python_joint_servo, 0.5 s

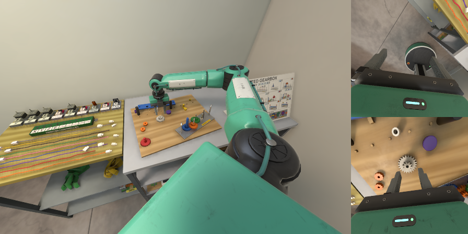R joints 89 64 -97 100 -91 82 66, 575 -396 79, -1 1 -100, -49 -87 0, 43. L joints 110 57 -96 109 104 -97 52, 535 300 266, 0 0 -100, 0 -100 0, 110. Torso joints 639. Base. Head -46 44. Camera 114 -59 584, 50 -52 -70, -72 -70 0
right.servo_j([1.553, 1.109, -1.701, 1.743, -1.595, 1.429, 1.149])
right.gripper.move(0.043)
left.servo_j([1.919, 1.002, -1.669, 1.903, 1.811, -1.695, 0.907])
left.gripper.move(0.110)
torso.move(0.639)
base.move(0.000, 0.000, 0.000)
head.move(-0.797, 0.767)

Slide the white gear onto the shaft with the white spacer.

right.servo_j([1.535, 1.090, -1.706, 1.724, -1.612, 1.411, 1.162])
